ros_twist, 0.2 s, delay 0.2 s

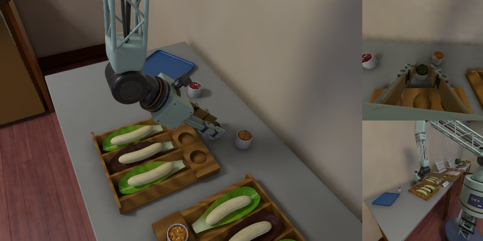R 212 -728 50, -11 -72 -68, -99 15 0, 46. Base. Camera -254 -346 689, 60 -34 -73, -46 -89 4

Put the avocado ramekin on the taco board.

twist: {linear: {x: 0.012, y: 0.020, z: 0.152}, angular: {x: 0.00, y: 0.00, z: 0.00}}
gripper: {position: 0.045}
cmd_vel: {linear: {x: 0.000, y: 0.000}, angular: {z: 0.00}}
